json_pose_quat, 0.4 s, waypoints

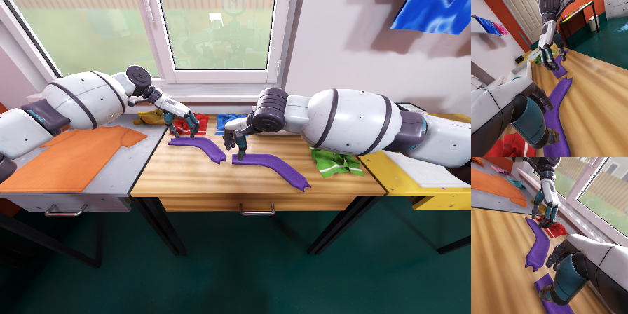R 738 3 831, 7 5 -100, 83 55 9, 50, tips 20 22 154, 31 91 157, 6 94 156. L 856 228 829, 0 -8 -100, 0 100 -8, 50, tips 21 -22 154, 30 -92 156, 6 -93 155. Base. Head 0 42. Camera 266 1 1220, 74 0 -67, 0 -100 0
{"right": {"position": [0.738, 0.003, 0.831], "rotation": [0.019, 0.475, 0.879, 0.038], "gripper": 0.050, "thumb": [0.020, 0.022, 0.154], "index": [0.031, 0.091, 0.157], "middle": [0.006, 0.094, 0.156]}, "left": {"position": [0.856, 0.228, 0.829], "rotation": [0.000, -0.002, 0.999, -0.038], "gripper": 0.050, "thumb": [0.021, -0.022, 0.154], "index": [0.030, -0.092, 0.156], "middle": [0.006, -0.093, 0.155]}, "base": [0.000, 0.000, 0.000], "head": [0.001, 0.732]}

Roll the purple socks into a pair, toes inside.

{"right": {"position": [0.697, -0.114, 0.830], "rotation": [0.012, 0.475, 0.880, 0.024], "gripper": 0.061, "thumb": [0.021, 0.017, 0.153], "index": [0.029, 0.098, 0.154], "middle": [0.006, 0.098, 0.154]}, "left": {"position": [0.800, 0.082, 0.830], "rotation": [0.003, -0.003, 1.000, -0.026], "gripper": 0.060, "thumb": [0.021, -0.017, 0.154], "index": [0.030, -0.098, 0.154], "middle": [0.006, -0.099, 0.154]}}
